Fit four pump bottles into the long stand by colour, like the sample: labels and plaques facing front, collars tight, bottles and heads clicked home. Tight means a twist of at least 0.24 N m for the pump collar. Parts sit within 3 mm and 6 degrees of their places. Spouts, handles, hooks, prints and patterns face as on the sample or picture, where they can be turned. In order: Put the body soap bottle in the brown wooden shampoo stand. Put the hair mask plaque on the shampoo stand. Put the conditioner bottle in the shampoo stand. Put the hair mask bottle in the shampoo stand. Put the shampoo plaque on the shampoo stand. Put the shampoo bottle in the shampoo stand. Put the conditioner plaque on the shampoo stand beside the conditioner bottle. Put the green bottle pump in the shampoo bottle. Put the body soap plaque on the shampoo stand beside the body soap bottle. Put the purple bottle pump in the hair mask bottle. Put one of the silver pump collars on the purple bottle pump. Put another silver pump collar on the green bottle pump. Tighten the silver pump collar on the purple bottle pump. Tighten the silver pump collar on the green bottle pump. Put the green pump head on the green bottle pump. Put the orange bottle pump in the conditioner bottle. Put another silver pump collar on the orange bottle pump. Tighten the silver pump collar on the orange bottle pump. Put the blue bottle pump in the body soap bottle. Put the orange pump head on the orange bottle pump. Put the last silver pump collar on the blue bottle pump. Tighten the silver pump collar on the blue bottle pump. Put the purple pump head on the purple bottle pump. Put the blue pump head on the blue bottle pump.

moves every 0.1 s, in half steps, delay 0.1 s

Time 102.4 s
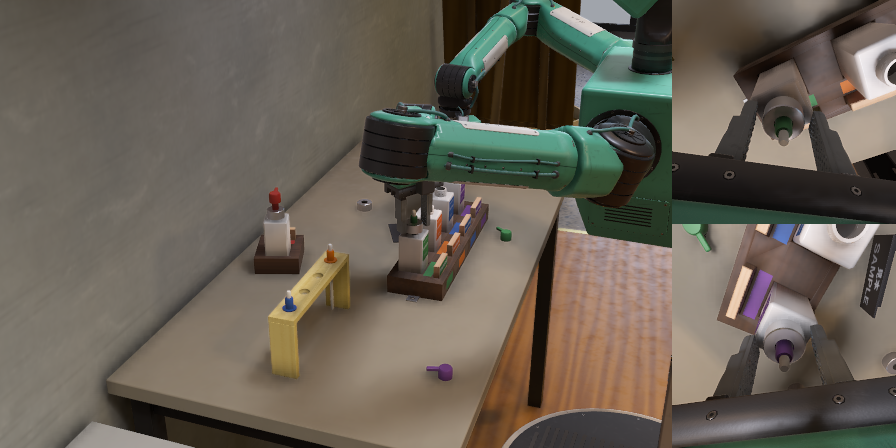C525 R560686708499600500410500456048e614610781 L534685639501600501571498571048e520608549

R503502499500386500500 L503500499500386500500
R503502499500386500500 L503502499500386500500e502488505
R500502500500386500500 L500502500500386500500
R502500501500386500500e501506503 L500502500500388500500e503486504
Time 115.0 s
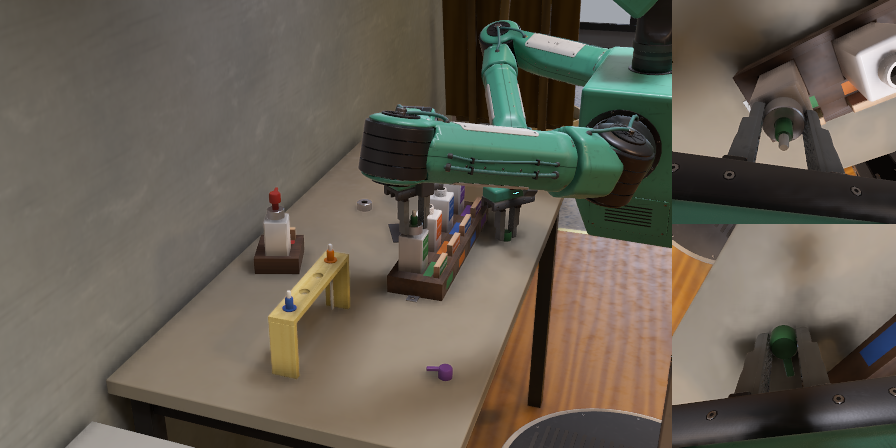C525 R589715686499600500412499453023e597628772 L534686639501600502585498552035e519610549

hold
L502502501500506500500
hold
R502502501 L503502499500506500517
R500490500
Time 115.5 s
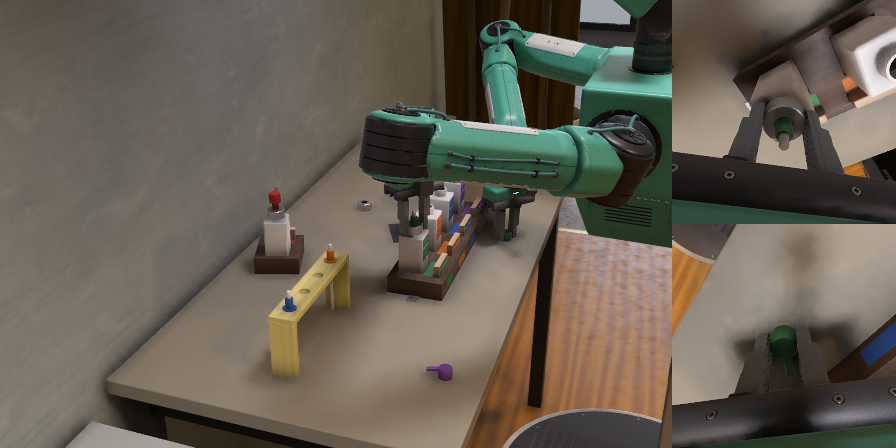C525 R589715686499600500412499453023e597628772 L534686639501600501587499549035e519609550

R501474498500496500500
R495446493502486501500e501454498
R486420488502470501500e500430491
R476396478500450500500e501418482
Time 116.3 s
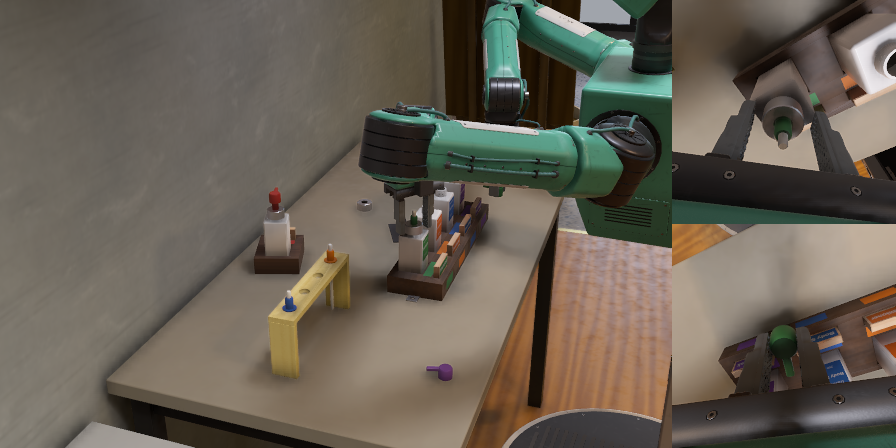C525 R580682679499600501452500412023e597606768 L534685639501600501588498547052e520609550

R454406459500406500500 L501458498
R454436459500406500500 L497444496500498500500
R454462459502404501500e464504462 L492438493500496500500
R454486459502406501500e460514460 L479444484500494500500
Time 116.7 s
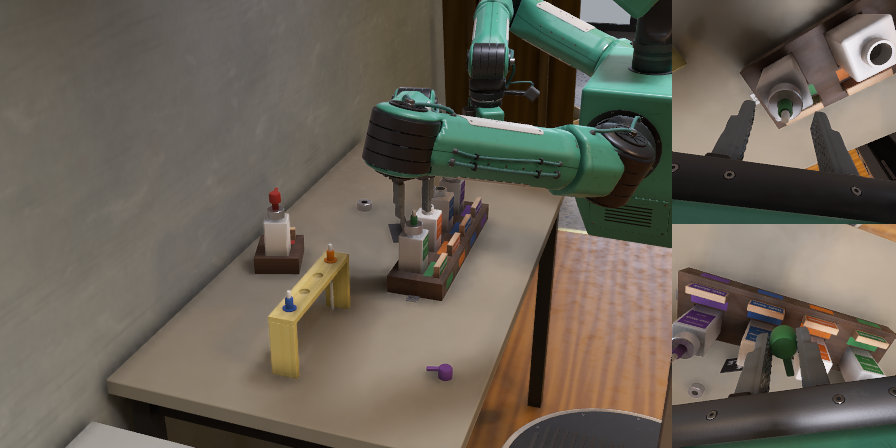C525 R570665670499600501519501402023e593600761 L534675639501600501588499548052e521606548

R454496459500404500500e459524457 L468456476500490500500
R454502459501404498500e460530460 L454476464500484500500
R454502459501404498500e461528458 L441492457499480502484
R455502457500406500500 L434506450499480502500
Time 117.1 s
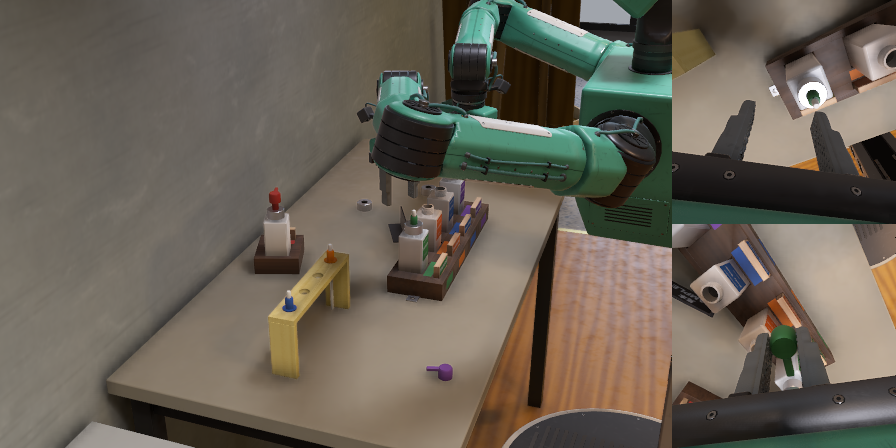C525 R560663662499600501577501437023e585604752 L525668633501600501583498556052e525604541

R456504460500404500500 L428514448500478500500
R456506460500404500500 L425520446500476500500e518520462
R456506460502406501500 L424518447499476502500e517512468
R456510460502404501500 L429514450499478502500
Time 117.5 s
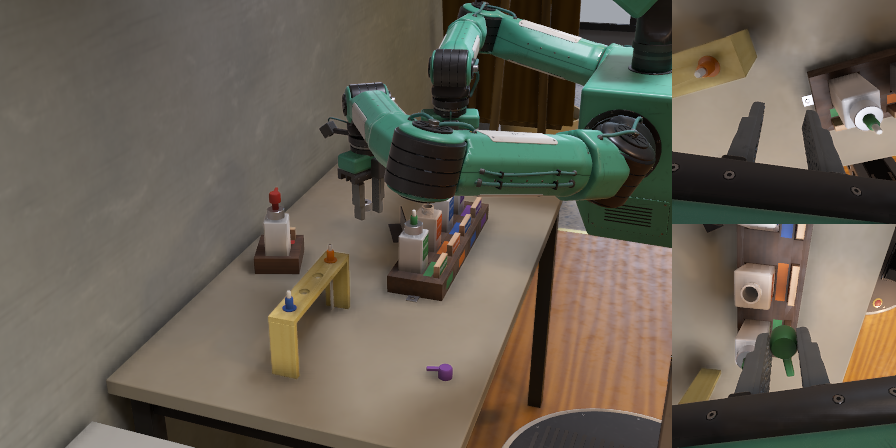C525 R549664652499600501600501509023e576611740 L507671621501600501571499570036e530609530

R456516460500402500500 L435512451500480500500
R454524459500404500500 L445512459500484500500
R456528460500406500500 L455508469499486502500
R462524466500416500500e481520456 L472504480499490502500
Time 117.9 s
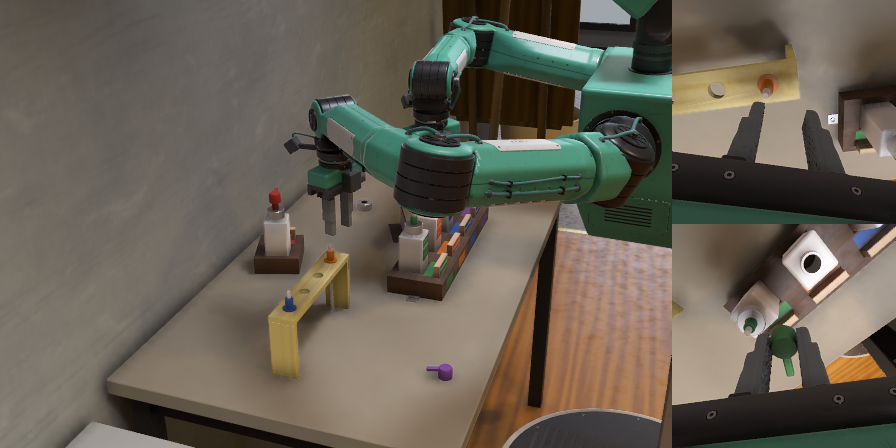C525 R540668644499600501576500565023e571616733 L496673613501600502563498578036e531612527

R470520472500430500500e487514466 L486502488499494502500
R479514480500450500500e491510475 L496502495
R489510487500468500500e495504484
R496504495e498502495 L504500502500500500500
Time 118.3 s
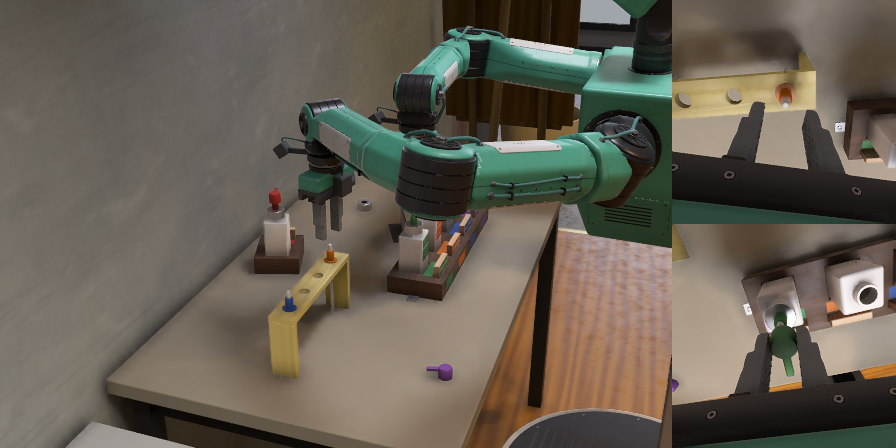C525 R533671639499600501540499592023e568620725 L492673610500600501560499580036e532613526

R500502500499496502500 L504500502
hold
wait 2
R504500502
hold
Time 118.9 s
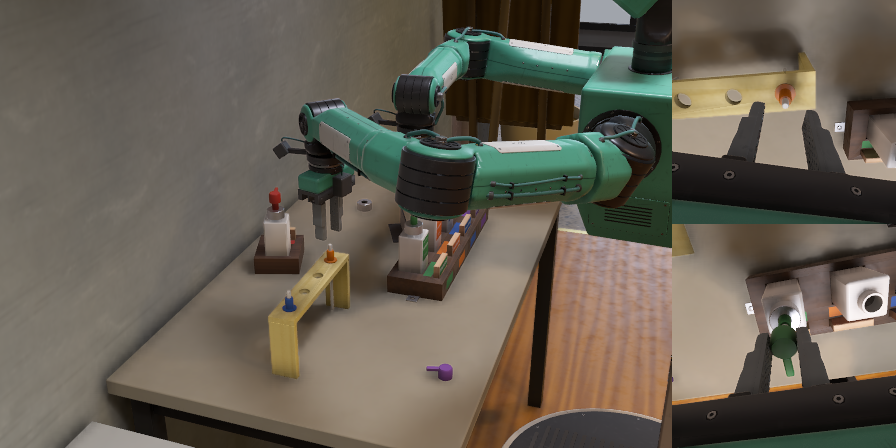C525 R533672638498600501536500593023e568620724 L492673610500600501560499580036e532613526

R504500502
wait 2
R504508502 L504512500
R504514502498502499500 L506526501
R504518502 L505544503
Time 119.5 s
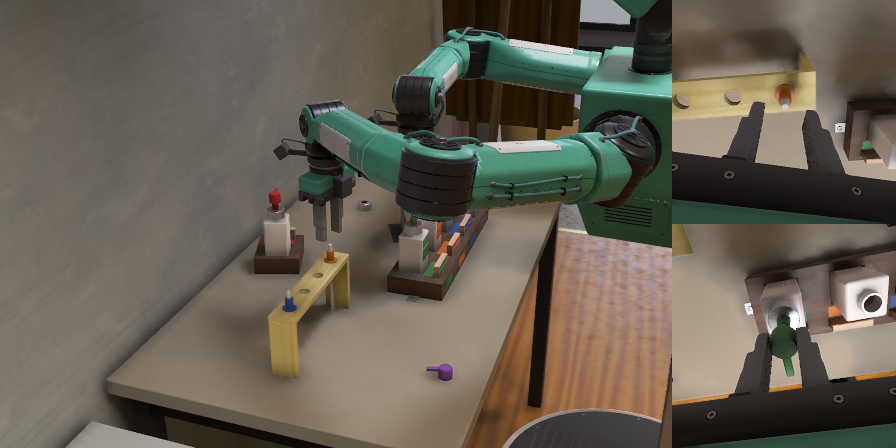C525 R533672639499600501536500593023e568620725 L493675610500600501560499580036e532613526

R504516502 L504554502
R504516502 L502548501e495506504
R502516501 L502532501500500500464e496504503
R504518502 L504514502e498500504
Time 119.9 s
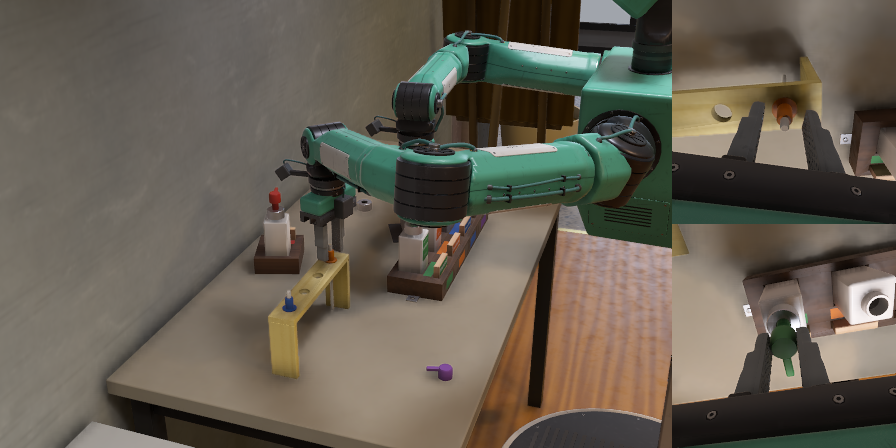C525 R533676639499600500537501593023e568622725 L493685611501600501560499580032e530616527

R504524502 Le500502500
R504526502 L502502501
R504532502
R504546502
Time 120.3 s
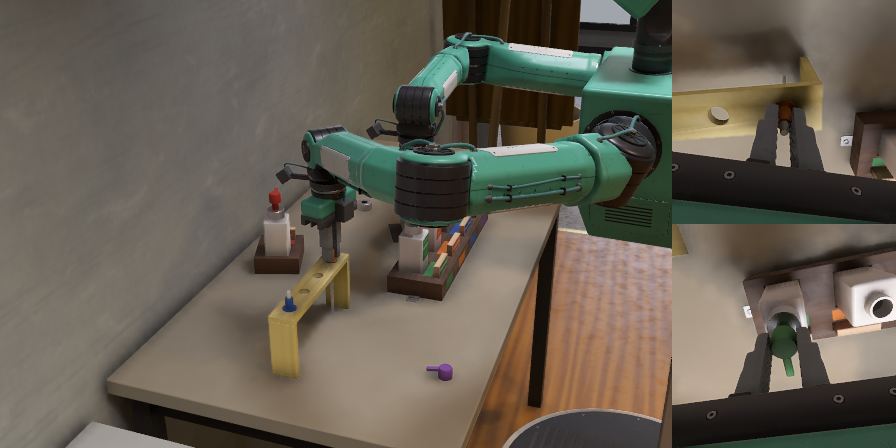C525 R533677638498600500537501593023e568623725 L493686611501600501560499580011e530616527

R504552502
R504554502
R503554504 L500502500500500500500
hold
